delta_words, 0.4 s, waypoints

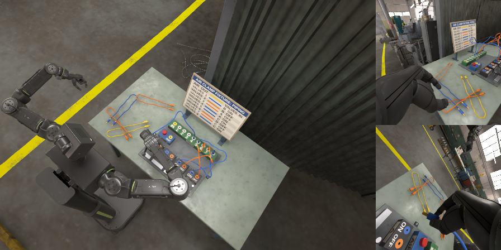R -113 1408 546, 21 96 21, -71 0 70, 2, tips 15 29 104, 13 49 105, 6 38 52, -9 36 47, -19 35 43. L -533 1335 846, 34 82 -46, -80 0 -60, 14, tips 12 -21 104, 13 -58 105, 5 -36 62, -9 -34 55, -18 -33 50. Base. Camera 1652, 9 90 42, 100 -10 0

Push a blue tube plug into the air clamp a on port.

R right 13 down 98 away 4 tipaway 20 ccw 10 tipright 13 close 2t503531484i507467481m500500500r500499500l500500500 L right 0t500500500i500500500m500501499r500500499l500500500 B500500500
